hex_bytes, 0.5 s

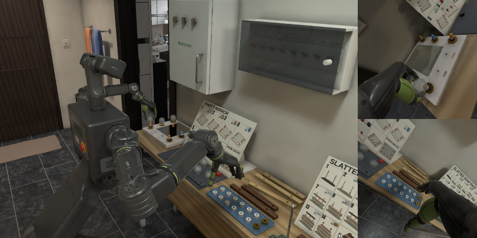R 164 623 923, -1 100 0, 84 1 55, 96, tips 15 -12 123, 21 106 124, 4 106 125, -13 107 122, -28 104 102. L -187 730 1780, -1 100 0, -100 -1 -4, 24, tips 15 -19 124, 15 -71 126, 7 -45 63, -10 -43 56, -22 -42 51. Base. Camera 831, 0 38 92, 100 0 0

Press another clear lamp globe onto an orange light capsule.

8008008008008008000008008008008008008008008008008008008008008008007FD800920800800800E89800800800800800800800800800800800800800800800800800800
